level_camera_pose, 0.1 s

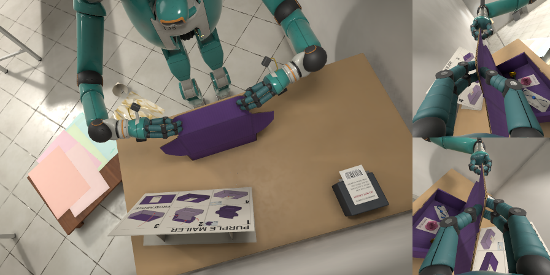R -227 741 301, 98 20 9, 20 -64 -74, 0, tips 0 -6 145, 12 11 147, -12 6 146. L -25 739 359, -89 19 -41, -20 64 74, 0, tips 0 5 145, 12 -12 147, -12 -8 146. Base. Camera 1022, -17 93 32, 98 18 0
R443685325598520509520436426000t500500500i500500500m500500500 L494685340411519459480564574000t500500500i500500500m500500500 B500500500

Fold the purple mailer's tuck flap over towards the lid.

R443689328599516505516419444000t500517490i500483492m500486493 L493688342412515455485581557000t500483491i500518492m500510495
